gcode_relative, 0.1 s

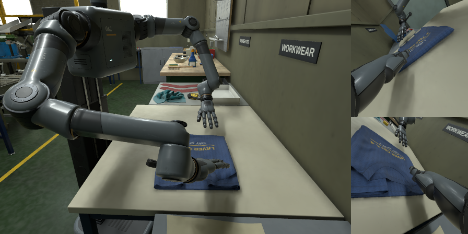R 547 -263 829, 12 18 -98, 32 92 21, 27, tips 58 103 74, 33 141 99, 6 153 101, -22 144 97. L 464 186 819, 11 -21 -97, -34 91 -24, 28, tips 58 -103 74, 33 -143 97, 6 -153 101, -22 -144 97. Base. Camera 639 -751 1268, -31 87 -39, 94 34 -1

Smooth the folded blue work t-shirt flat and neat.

T1 G91 G1 X-11.1 Y8.8 Z2.6 A-0.1 B0.4 C1.2 S27.5
T2 G91 G1 X-17.7 Y-2.4 Z1.5 A0.2 B0.2 C0.0 S28.3
